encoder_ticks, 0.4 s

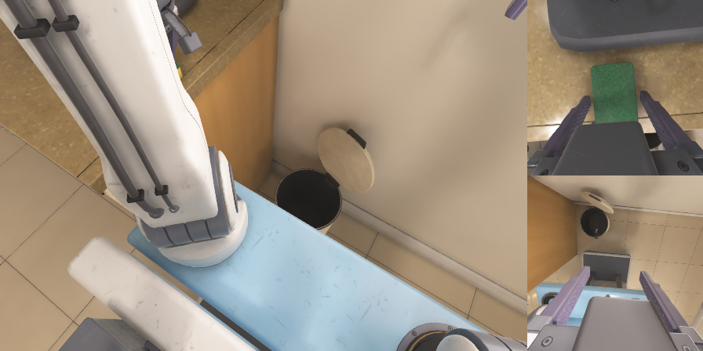R joints -21 0 85 0 95 21, 578 -68 1170, 0 0 -100, 0 -100 0, 80. L joints 44 0 136 -27 33 68, 470 451 937, 0 34 -94, 100 0 0, 80. Torso joints 622. Camera 213 34 1343, 38 25 -89, 54 -84 0
1804,2043,3016,2048,3132,2292,80,2546,2049,3594,1738,2423,2818,80,622

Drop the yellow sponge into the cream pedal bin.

1804,2044,3016,2048,3132,2292,80,2547,2050,3596,1736,2420,2820,40,622
